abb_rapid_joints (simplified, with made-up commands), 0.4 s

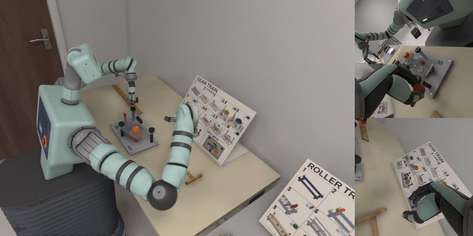R joints 48 83 2 118 121 -99 44, 501 -301 167, 0 0 -100, 86 50 0, 28, tips 13 19 105, 20 59 105, 5 60 105. L joints 74 67 -32 117 147 -100 -8, 434 140 118, 0 0 -100, 28 96 0, 18, tips 13 -23 104, 20 -53 106, 6 -54 105. Torso joints 119. Base. Camera -8 -872 807, 49 64 -59, 82 -56 7
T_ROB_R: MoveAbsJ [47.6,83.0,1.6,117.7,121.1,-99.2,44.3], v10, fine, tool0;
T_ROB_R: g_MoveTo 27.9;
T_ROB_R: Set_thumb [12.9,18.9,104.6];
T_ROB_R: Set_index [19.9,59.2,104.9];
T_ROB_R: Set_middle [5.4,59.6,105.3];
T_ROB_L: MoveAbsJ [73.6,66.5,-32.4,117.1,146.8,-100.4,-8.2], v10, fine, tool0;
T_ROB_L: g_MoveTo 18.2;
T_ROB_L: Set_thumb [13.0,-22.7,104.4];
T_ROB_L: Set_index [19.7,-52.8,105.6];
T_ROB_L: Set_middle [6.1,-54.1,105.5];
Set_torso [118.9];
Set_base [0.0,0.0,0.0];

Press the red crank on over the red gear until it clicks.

T_ROB_R: g_MoveTo 28.1;
T_ROB_R: Set_thumb [13.0,18.7,104.6];
T_ROB_R: Set_index [20.0,59.4,105.0];
T_ROB_R: Set_middle [5.5,59.3,104.9];
T_ROB_L: MoveAbsJ [80.1,59.8,-37.0,119.1,154.0,-105.6,-10.7], v150, fine, tool0;
T_ROB_L: g_MoveTo 3.1;
T_ROB_L: Set_thumb [14.5,-44.8,96.4];
T_ROB_L: Set_index [17.9,-41.6,101.6];
T_ROB_L: Set_middle [4.7,-43.7,101.3];
